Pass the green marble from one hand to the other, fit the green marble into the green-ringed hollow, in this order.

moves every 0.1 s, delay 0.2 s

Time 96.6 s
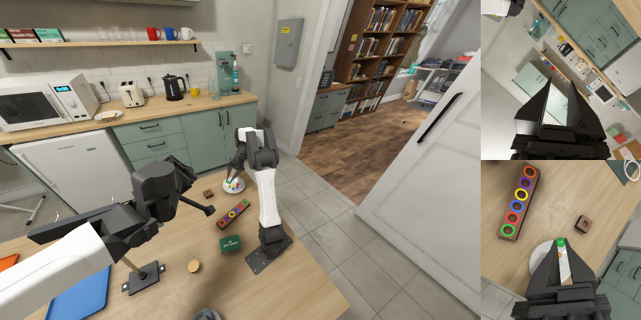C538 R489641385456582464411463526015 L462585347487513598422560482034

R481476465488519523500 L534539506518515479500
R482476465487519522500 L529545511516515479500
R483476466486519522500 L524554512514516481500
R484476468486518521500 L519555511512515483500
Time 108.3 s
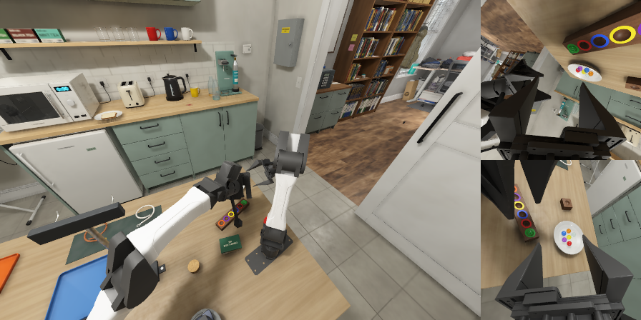C538 R516635386420560497457447574075 L506634367539560570408534521075

hold
hold
hold
hold
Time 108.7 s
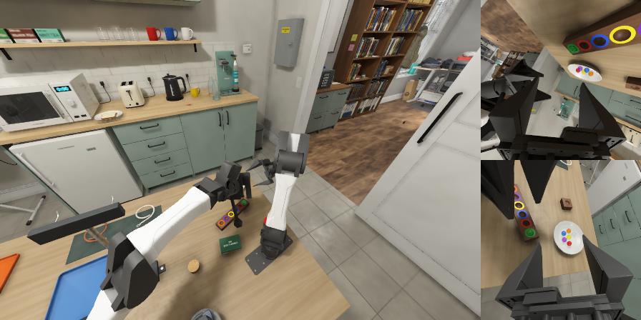C538 R516635386420560497457447574075 L506634367539560570408534521075

hold
hold
hold
hold
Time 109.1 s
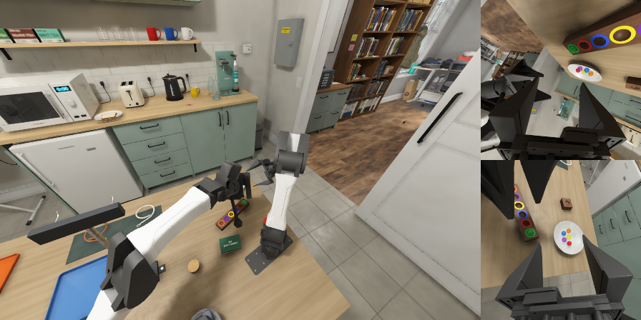C538 R516635386420560497457447574075 L506634367539560570408534521075

done
